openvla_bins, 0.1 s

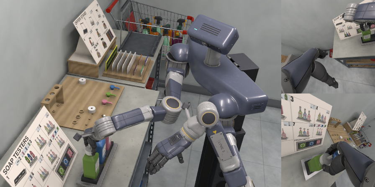R -212 237 1562, -7 82 57, -46 -54 71, 34, tips 16 21 124, 24 71 125, 6 69 125, -10 43 56, -22 42 51. L 85 239 1251, -6 82 57, 95 -12 27, 96, tips 15 12 123, 21 -106 124, 4 -106 125, -13 -107 122, -28 -104 102. Base. Camera 1286, 6 -82 -57

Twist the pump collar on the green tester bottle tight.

128 128 128 130 112 117 95 128 125 128 128 130 128 128 130 128 128 127 128 128 128 128 128 128 128 128 128 128 255 128 128 128 128 128 128 128 128 128 128 128 128 128 128 128 128 128 128
